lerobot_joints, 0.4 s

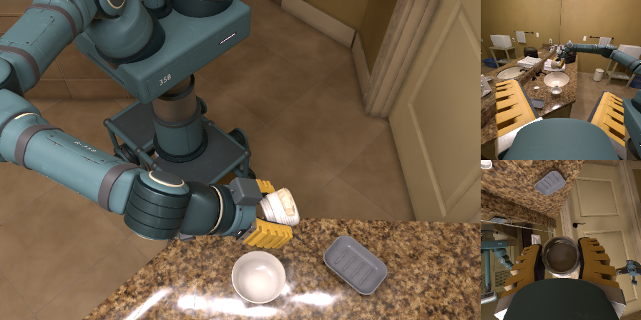R joints 60 63 79 79 144 -56 120, 662 -288 303, 39 72 -58, -88 47 -1, 49. L joints 21 19 4 100 65 83 51, 540 195 471, 18 -98 -7, -98 -18 -11, 87. Torso joints 216. Camera 834 -550 890, -39 42 -82, 72 70 2
{"right_j1.pos": 60.3, "right_j2.pos": 62.8, "right_j3.pos": 79.4, "right_j4.pos": 79.3, "right_j5.pos": 144.5, "right_j6.pos": -56.1, "right_j7.pos": 119.6, "right_grip.pos": 57, "left_j1.pos": 21.1, "left_j2.pos": 19.2, "left_j3.pos": 3.5, "left_j4.pos": 99.5, "left_j5.pos": 65.3, "left_j6.pos": 83.3, "left_j7.pos": 51.4, "left_grip.pos": 100, "t1.pos": 215.9}

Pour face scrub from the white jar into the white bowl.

{"right_j1.pos": 62.3, "right_j2.pos": 77.1, "right_j3.pos": 72.7, "right_j4.pos": 79.1, "right_j5.pos": 137.1, "right_j6.pos": -49.0, "right_j7.pos": 110.8, "right_grip.pos": 45, "left_j1.pos": 21.4, "left_j2.pos": 19.1, "left_j3.pos": 3.4, "left_j4.pos": 99.7, "left_j5.pos": 65.3, "left_j6.pos": 83.8, "left_j7.pos": 51.2, "left_grip.pos": 100, "t1.pos": 215.9}
